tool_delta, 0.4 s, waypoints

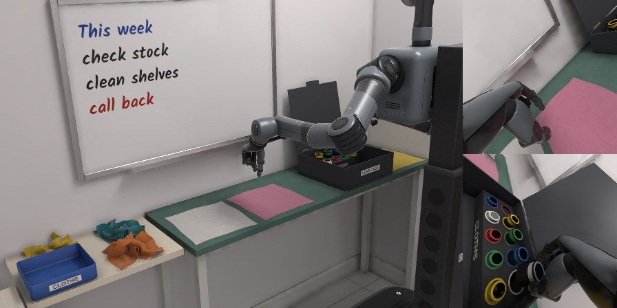R 504 613 2086, -8 93 36, -97 -16 20, 22, tips 17 20 124, 26 72 125, 6 45 64, -14 43 57. L 64 598 1654, 0 100 2, 41 2 -91, 20, tips 17 -21 124, 26 -71 125, 6 -44 75, -13 -40 67. Base. Camera 740, -1 30 95, 100 5 0

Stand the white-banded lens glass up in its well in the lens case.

R500499509500500500484t503516497i499484496m500500500r500500500 L500500500500500501500t499500500i500501500m500500499r500500499 B500500500
